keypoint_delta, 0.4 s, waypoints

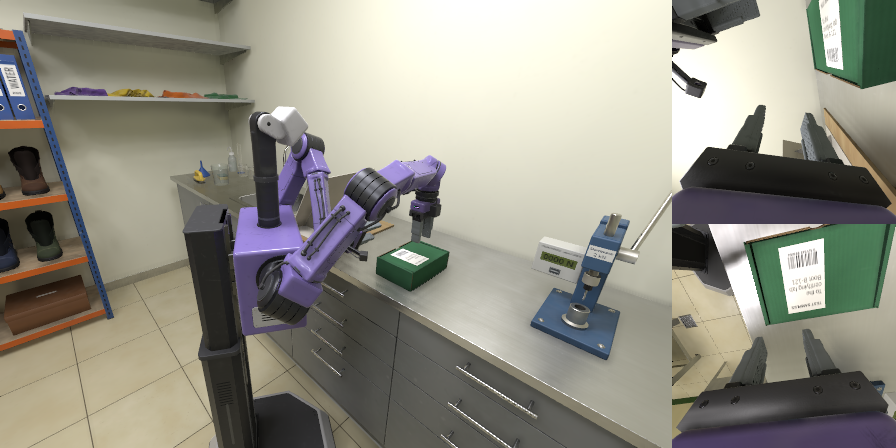R 280 391 878, 0 100 -1, 73 0 68, 50. L 134 403 945, 75 1 66, -29 90 31, 50. Base. Camera 579, 1 37 93, 100 -2 0

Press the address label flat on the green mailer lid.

done
